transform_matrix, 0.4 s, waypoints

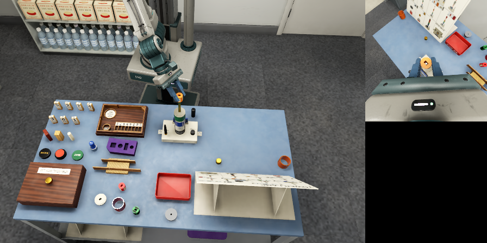R 425 223 299, 29 54 -79, 88 -47 0, 27. Base. Camera 1119 402 1234, -52 -12 -84, -23 97 0
matrix: 0.371 0.883 0.286 0.425 0.697 -0.469 0.543 0.223 0.614 -0.003 -0.789 0.299; gripper: 0.027
base: 0.000 0.000 0.000

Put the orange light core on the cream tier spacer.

matrix: 0.371 0.883 0.286 0.425 0.697 -0.469 0.543 0.224 0.613 -0.002 -0.790 0.257; gripper: 0.000
